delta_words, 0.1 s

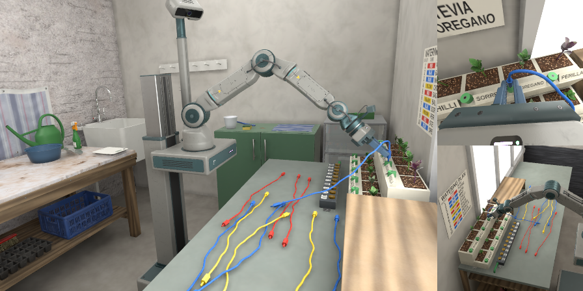R 584 297 990, 63 65 -43, -57 0 -82, 13. Base. Camera 472, -1 23 97, 100 6 0

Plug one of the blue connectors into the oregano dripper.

R down 12 tipaway 0 close 13
